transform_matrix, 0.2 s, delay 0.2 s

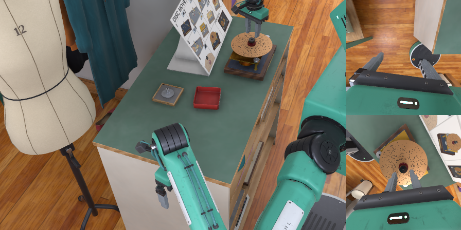R 539 -321 154, -1 0 -100, 97 -23 -1, 36. L 348 487 224, 0 0 -100, 0 -100 0, 110. Base. Camera -75 965 1209, 44 -52 -73, -82 -57 -9
right matrix: 0.227 0.974 -0.008 0.539 0.974 -0.227 0.004 -0.321 0.002 -0.009 -1.000 0.154; gripper: 0.036
left matrix: 1.000 0.000 -0.002 0.348 0.000 -1.000 -0.001 0.487 -0.002 0.001 -1.000 0.224; gripper: 0.110
base: 0.000 0.000 0.000

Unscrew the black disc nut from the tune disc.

right matrix: 0.227 0.974 -0.008 0.539 0.974 -0.227 0.002 -0.321 0.000 -0.009 -1.000 0.148
left matrix: 1.000 -0.001 -0.001 0.348 -0.001 -1.000 -0.001 0.488 -0.001 0.001 -1.000 0.224
